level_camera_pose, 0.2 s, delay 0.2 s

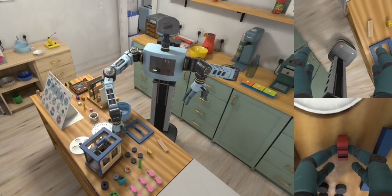R -157 1068 859, 10 99 -8, 62 0 79, 13, tips 19 -15 132, 19 14 132, -19 25 131, -19 -25 131. L 324 721 881, 0 100 0, -95 0 -31, 112, tips 19 66 131, 19 -66 131, -19 -66 131, -19 66 131. Base. Camera 1100, 2 63 77, 100 -4 0
R461767465510599492562500579013t500500500i500500500m500500500r500500500 L581680470500600500405500469112t500500500i500500500m500500500r500500500 B500500500

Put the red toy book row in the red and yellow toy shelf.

R458756467511599493560500580000t500508497i500487495m500501500r500499500
